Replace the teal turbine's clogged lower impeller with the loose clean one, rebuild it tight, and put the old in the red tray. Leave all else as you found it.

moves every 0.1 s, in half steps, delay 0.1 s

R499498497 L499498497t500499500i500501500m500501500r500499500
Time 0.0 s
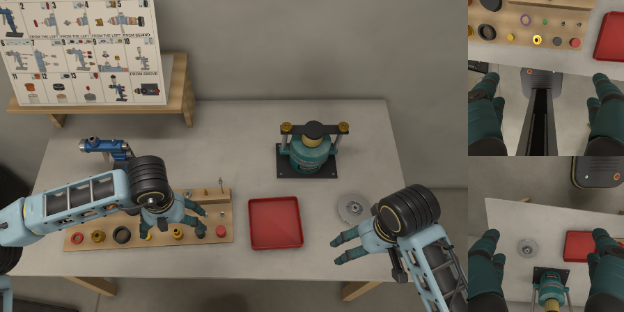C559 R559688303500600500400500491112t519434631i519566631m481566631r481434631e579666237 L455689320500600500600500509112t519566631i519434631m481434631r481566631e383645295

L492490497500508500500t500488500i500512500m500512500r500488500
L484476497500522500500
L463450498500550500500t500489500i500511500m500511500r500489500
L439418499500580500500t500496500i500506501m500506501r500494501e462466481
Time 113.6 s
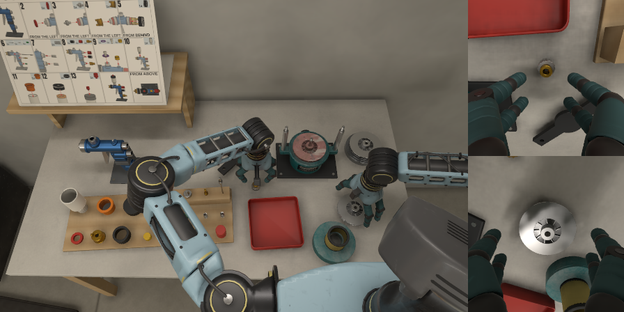C559 R576740349500600500546500411112t519436631i519564631m481564631r481436631e646666324 L505740375500600500400500504061t518540632i519463632m481463632r481538632e448660330

L539338515500524500500e523436508
L571336528500544500500r500505499e554438526
L604346543500566500500
L630362551499584502500
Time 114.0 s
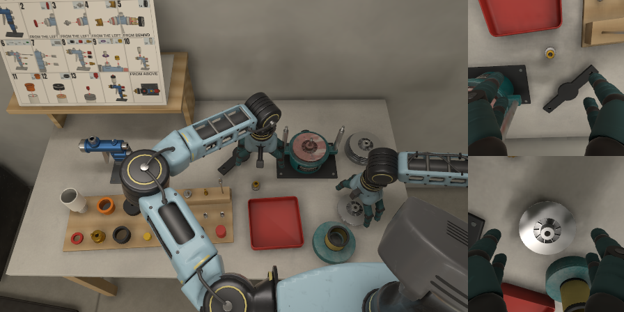C559 R576740349500600500546500411112t519436631i519564631m481564631r481436631e646666324 L509716377500600501401500513107t518561631i519439631m481439631r481561631e449650330

L646400557499596502500
L649442558500598500500
L637502551500588500500
L616552545501574498500
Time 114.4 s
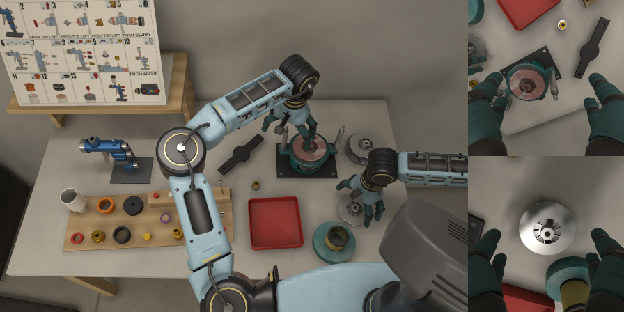C559 R576740349500600500546500411112t519436631i519564631m481564631r481436631e646666324 L529698386500600500417500556107t518562631i519438631m481438631r481562631e469645338

L582586531501552498500
L549596518503532499500
L523584508
L508562501
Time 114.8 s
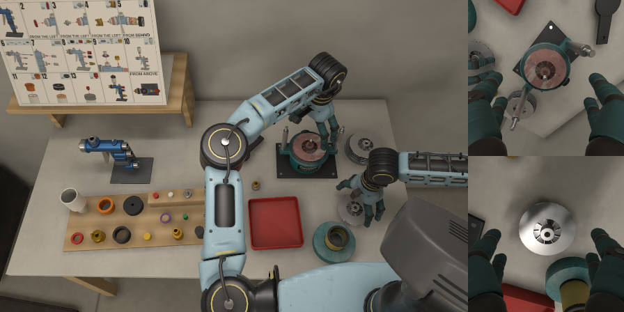C559 R576740349499600500546500411112t519436631i519564631m481564631r481436631e646666324 L545709392500600499441501580107t518562631i519438631m481438631r481562631e487652342

L503538499
hold
hold
hold
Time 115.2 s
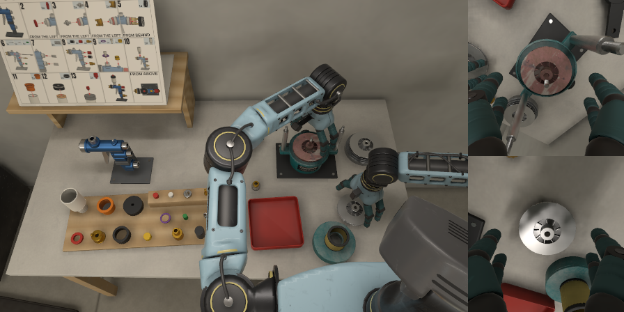C559 R576740349499600500546500411112t519436631i519564631m481564631r481436631e646666324 L546716392500600500442500581107t518562631i519438631m481438631r481562631e487655342

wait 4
R500500500
hold
hold
hold
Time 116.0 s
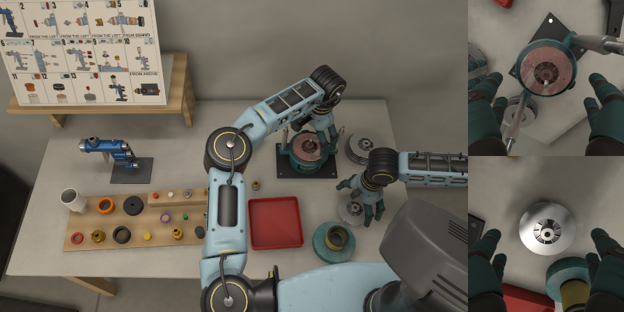C559 R576740349499600500546500411112t519436631i519564631m481564631r481436631e646666324 L546716392500600500442500581107t518562631i519438631m481438631r481562631e487655342

R501516496 L499510497
R501532496501498498500 L499524497
R504550495 L498548499
R502560494 L498564499
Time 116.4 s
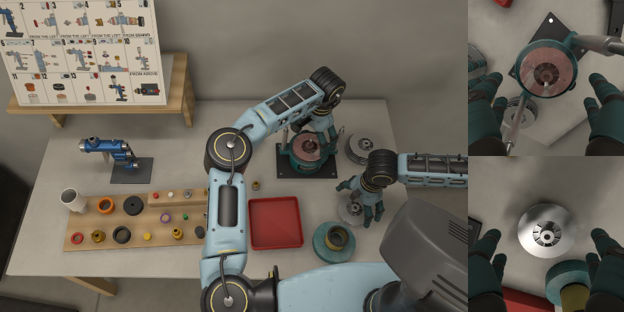C559 R577743349500600500547500412112t519436631i519564631m481564631r481436631e646667324 L546718392500600500442500581107t518562631i519438631m481438631r481562631e487655342

R501552496500500500500 L498570499
R501540496 L499564497
R501524498 L499548497
L499532497
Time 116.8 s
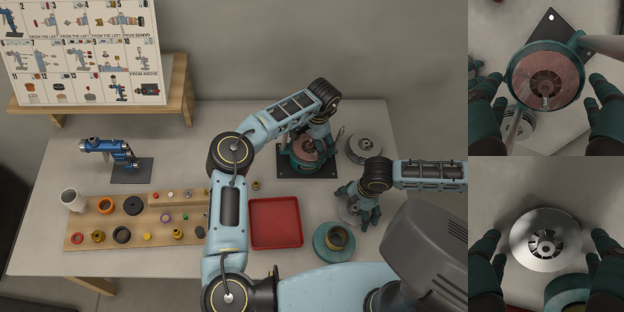C559 R577751349500600500547500412112t519436631i519564631m481564631r481436631e645671325 L546728392500600500442500581107t518562631i519438631m481438631r481562631e488660342

L499518497
hold
hold
hold
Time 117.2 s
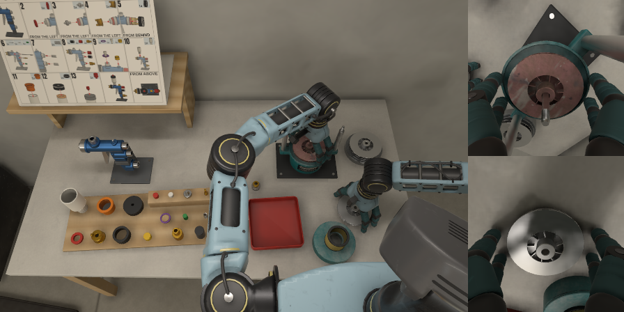C559 R577752349500600500547500412112t519436631i519564631m481564631r481436631e645672325 L546731392500600500442500581107t518562631i519438631m481438631r481562631e488662342

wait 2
L499500497
Rt500505500i500495500m500495500r500505500 Lt500496500i500505500m500505500r500495500
hold
Rt500505500i500495500r500505500 L499500497t500496500m500505500
Rt500505500i500495500m500495500r500505500 Lt500496500i500505500m500505500r500495500
Rt500505500i500495500m500495500r500505500 Lt500496500i500505500m500505500r500495500
Rt500505500i500495500m500495500r500505500 Lt500496500i500505500m500505500r500495500
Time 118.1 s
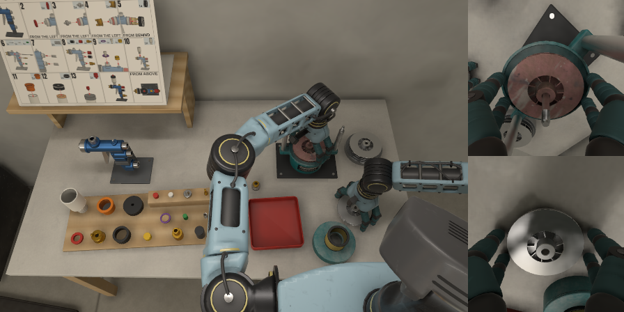C559 R577752349500600500547500412100t519442631i519558631m481559631r481442631e645672325 L546731392500600500442500581098t518557631i519443631m481444631r481556631e488662342

Rt500505500i500495500m500495500r500505500 L499502497t500496500i500505500m500505500r500495500
R499502497t500505500i500495500m500495500r500506500 Lt500495500i500505500m500506500r500495500
Rt500505500i500495500m500495500r500506500 Lt500495500i500501500m500501500r500499500
Rt500505500i500499500m500495500r500501500 Lt500497500i500506501m500506501r500495501
R499500497t500501500m500494500 L499500497t500489501i500519501m500519501r500482501
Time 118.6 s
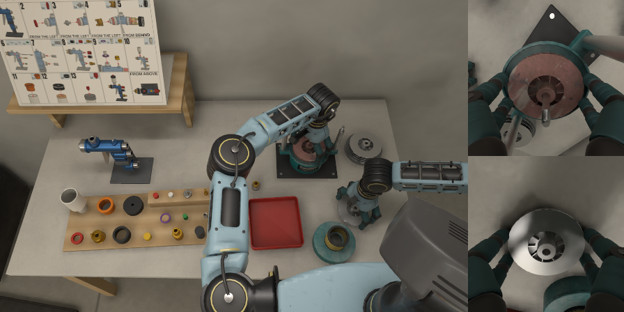C559 R577752349500600500547500412090t519448631i519554631m481554631r481447631e645672325 L546732392500600500442500581090t518553631i519446631m481447631r481553631e488662342

Rt500505501i500491501m500492501r500508501 Lt500481501i500532500m500532500r500469500
R500500500t500513501i500478501m500480501r500522501 Lt500478500i500535498m500536498r500465498
Rt500522500i500467499m500469500r500534499 L498502499
R500502500t500524499i500465498m500466498r500536497
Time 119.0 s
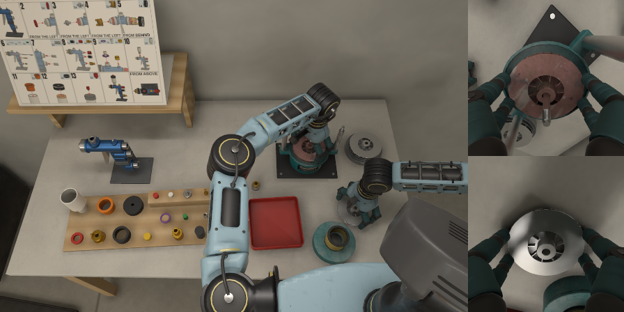C559 R577752349500600500547500412085t519450631i519552631m481551631r481449631e645672325 L546731392500600500442500581085t519550631i519449631m481449631r481551631e488662342

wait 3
L498492499
L498482499
L499458497
L499434497
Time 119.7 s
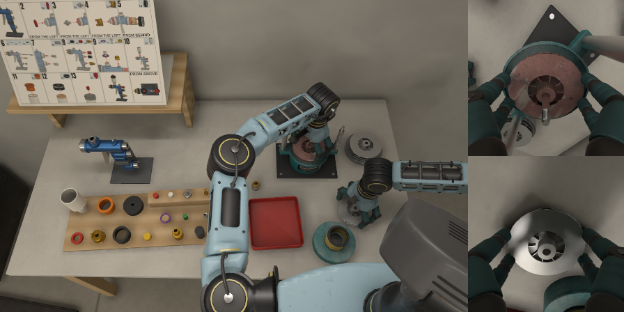C559 R577752349500600500547500412085t520451631i519552631m481551631r481450631e645672325 L546731392500600500442500581085t519550631i519449631m481449631r481551631e488662342

L499402497
L497380495
L492364487
L485362470500498500500
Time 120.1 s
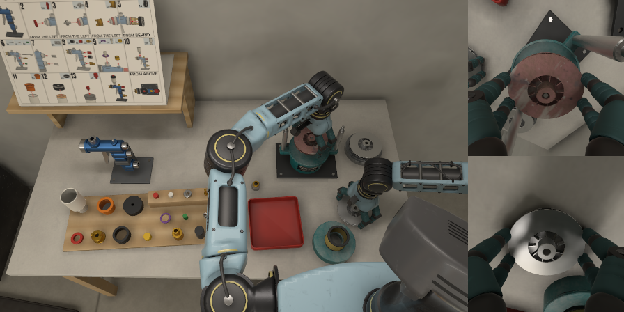C559 R577752349500600500547500412085t520451631i519552631m481551631r481450631e645672325 L546719392500600501442500581085t519550631i519449631m481449631r481551631e487656342

L466388436500494500500
L450424403498490499500
L432478374497486501500
L423530357497482501500
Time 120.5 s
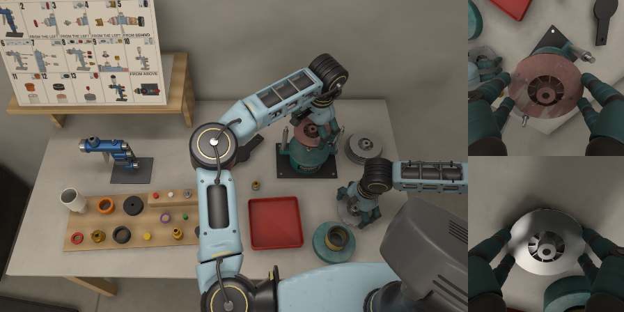C559 R577752349500600500547500412085t520451631i519552631m481551631r481450631e645672325 L541700383501600501439499579085t519550631i519449631m481449631r481551631e474646339

L418584347497480501500
L417626342498478499500
L418650340496478499500e392548450
L422654346496482499500e407556450
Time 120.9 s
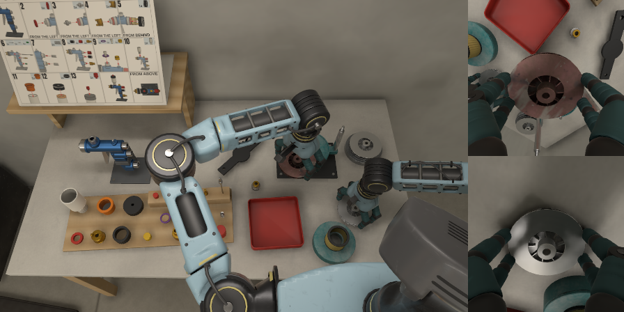C559 R577752349500600500547500412085t520451631i519552631m481551631r481450631e645672325 L528712361500600502431498573085t519550631i519449631m481449631r481551631e454650333

L435640365496486501500e429552460
L449618393496490499500
L468586431
L483560461
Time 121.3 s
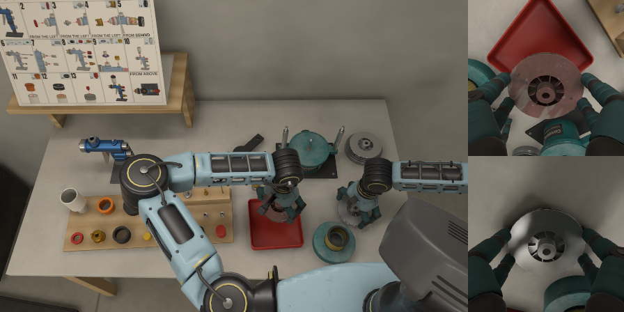C559 R577752349500600500547500412085t520451631i519552631m481551631r481450631e645671325 L517733342500600501426499567085t519550631i519449631m481449631r481551631e445658327

L495534484
L498516493
hold
hold
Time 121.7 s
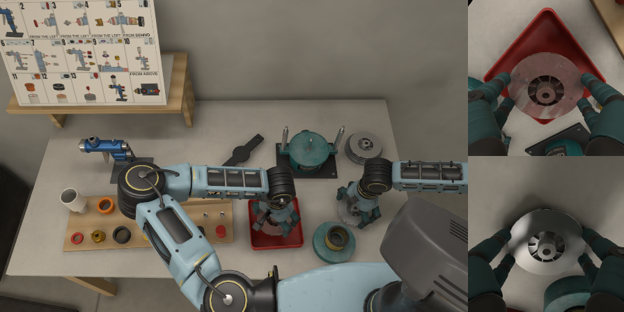C559 R577752349500600500547500412085t520451631i519552631m481551631r481450631e645671325 L516739339501600500425500566085t519550631i519449631m481449631r481551631e444660327

Rt499522500i501465498m501466498r501534497
hold
Ri501465498m501466498r501534497
Ri501465498m501466498r501534497
Ri501465498m501466498r501534497 L502498501
Ri501465498m501466498r501534497 L504500501
Ri501465498m501466498r501534497
Ri501465498m501466498r501534497
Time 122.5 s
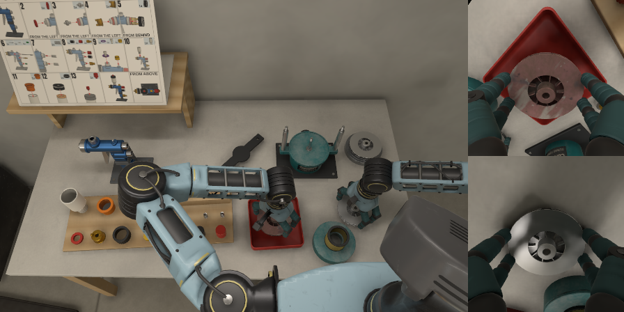C559 R577752349500600500547500412085t519451631i519552631m481551631r481450631e645671325 L516739339500600500425500566085t519550631i519449631m481449631r481551631e444660327

Ri501465498m501466498r501534497
Ri502465498m502466498r502534497
Ri502465498m502466498r502534497
Ri502465498m502466498r502534497
R501498498i502465498m502466498r502534497 L502508501500502500500
R501490498i502465498m502466498r502534497 L505524504499504502500
R501474498i502465498m502466498r502534497 L505542504499506502500
R501452498i502465498m502466498r502534497 L504554501
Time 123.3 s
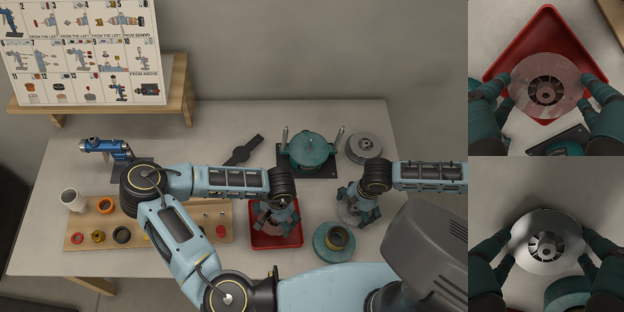C559 R577751349500600500547500412085t519451631i519552631m481551631r481450631e645671325 L517741340500600500426500567085t519550631i519449631m481449631r481551631e446662328

R499424497i502465498m502466498r502534497 L503556499
R499400497i502465498m502466498r502534497 L501544498
R491374510500508500500i502465498m502466498r502534497 L501530498t500490501i500517501m500518501r500483501
R479354527500522500500t498522500i502465498m502466498r502534497 Lt500501500i500501500m500501500r500501500
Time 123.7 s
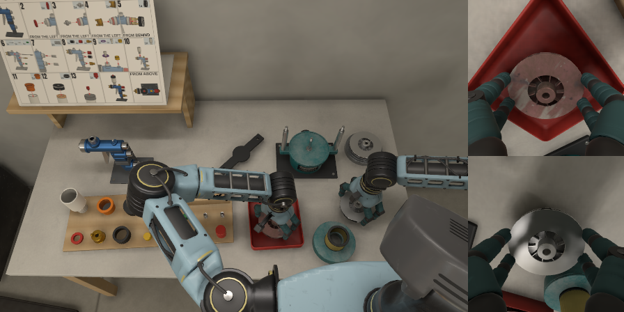C559 R577740349500600500547500412085t519451631i519552631m481551631r481450631e647665324 L517749340500600500427500568085t519550631i519449631m481449631r481551631e448665329

R457336555500544500500i502465498m502466498r502534497e457430528 Lt500502500i500498500m500498500r500502500
R431328587500570500500i502466498m502466498r502534497e422426544 Lt500504500i500496500m500496500r500504500
R410328613500592500500i502466498m502466498r502534497e388426553 L499488497t500509500i500491500m500491500r500508500
R397338628500608500500i502465498m502466498r502534497e361426551 L499472497i500491500m500491500r500509500
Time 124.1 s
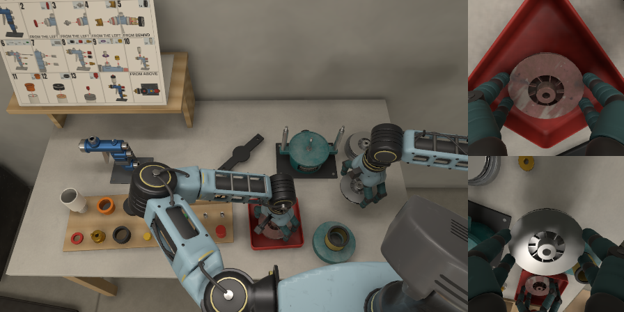C559 R572719356500600500530500405085t519451631i519552631m481551631r481450631e643657327 L517750340500600500427500569091t519553631i519447631m481446631r481554631e448666329

R393372633500614500500i502465497m502466498r502534497 L498448499t500488500i500512500m500512500r500489500
R391420632502616501500i502465498m502466498r502534497 L500426500500498500500t500488500i500512500m500512500r500488500
R401484621502606501500i502465498m502466498r502534497 L493424515500490500500t500489500r500489500
R417544603504588501500i502465498m502466498r502534497 L485442539500478500500t500489500i500510500m500510500r500490500e487470489
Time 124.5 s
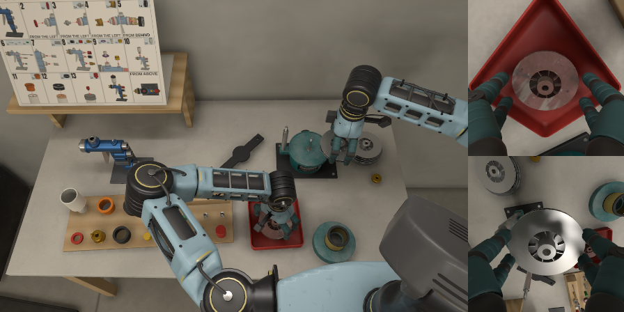C559 R555697379501600499466499406085t519451631i519552631m481551631r481450631e613648336 L517743340500600500427500568081t519548631i519451631m481451631r481550632e446662328

R441584575504562501500i502465497m502466498r502534497 L474464573500458500500t500488500i500511500m500511500r500489500e492478493
R468600546504538501500i502465498m502466498r502534497 L459484611500434500500t500489500i500512500m500512500r500489500
R487590521i502465498m502466498r502534497 L452492634500418500500t500489500i500511500m500511500r500489500
R497570508i502466498m502466498r502534497 L447498647502410501500t500488500i500512500m500511500r500489500
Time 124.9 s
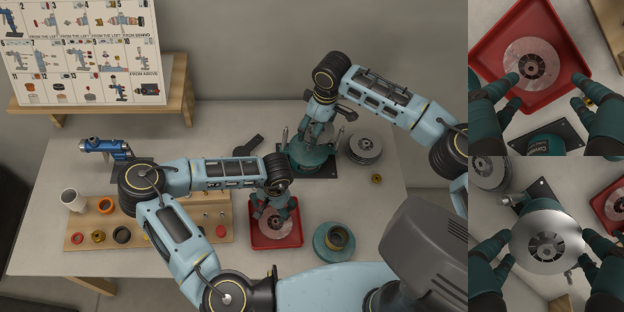C559 R546706391500600498438499422085t519451631i519552631m481551631r481450631e600653337 L514737349500600500416500554061t519537631i519460631m481460631r481540632e444659327

R502546501i502466498m502466498r502534497 L452504634502420501500t500488500i500512500m500512500r500489500
Ri502465498m502466498r502534497 L460512607502436501500t500494500i500510500m500511500r500488500
Ri502465497m502466498r502534497 L473516569502458501500t500496500i500506500m500506500r500494500
Ri502465498m502466498r502534497 L486514537i500502499m500502499r500498499
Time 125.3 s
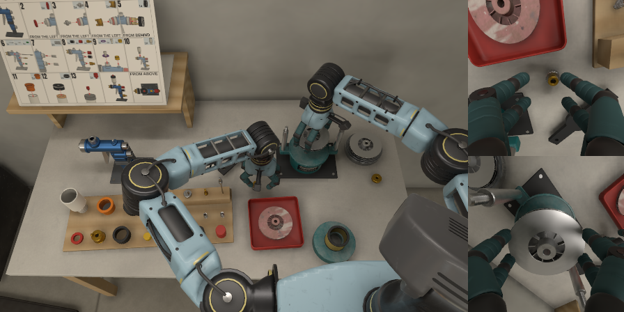C559 R545715392500600499435499424085t519451631i519552631m481551631r481450631e599657337 L507738370500600499401500514035t519525631i519473632m481473632r481528632e446660329

Ri502466498m502466498r502534497 Li500502500m500502500r500497500
Ri502466498m502466498r502534497 L499502504502496501500
Ri502465498m502466498r502534497 Lr500498500
Ri502465498m502466498r502534497 Lm500501500
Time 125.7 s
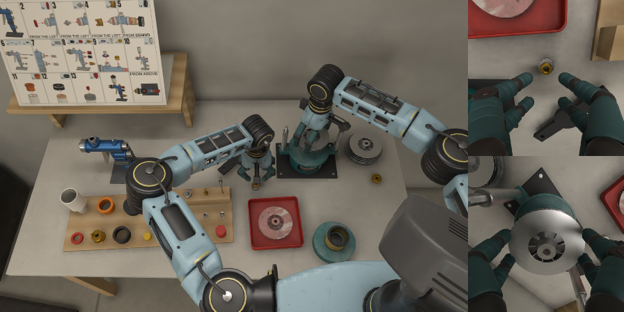C559 R545716392500600500435500424085t519451631i519552631m481551631r481450631e600658338 L505739375500600500400500504030t519523631i519476631m481476631r481524632e448662329

Ri502465498m502466498r502534497
Ri502466498m502466498r502534497
Ri502466498m502466498r502534497
R504498495i502465498m502466498r502534497 L503498497
R506498496i502465498m502466498r502534497
Ri502465498m502466498r502534497
Ri502466498m502466498r502534497
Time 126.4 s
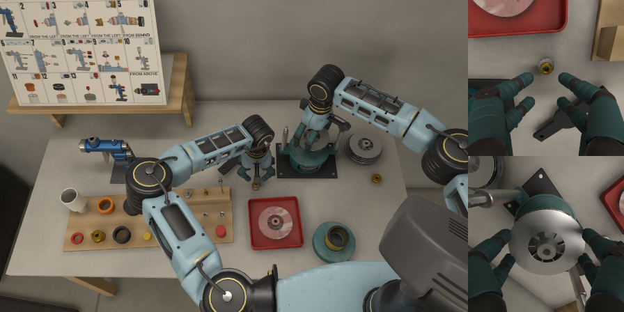C559 R545716392500600500435500424085t519451631i519552631m481551631r481450631e600658338 L505739375500600500400500504030t519523631i519477631m481477631r481523631e448662329

Ri502466498m502466498r502534497
Ri502465498m502466498r502534497
Ri502465498m502466498r502534497
Ri502465498m502466498r502534497
R503502499i502466498m502466498r502533497 L501508498
R503508499i502466498m502466498r502533497 L501520498
R503512499i502465498m502466498r502533497 L501536498
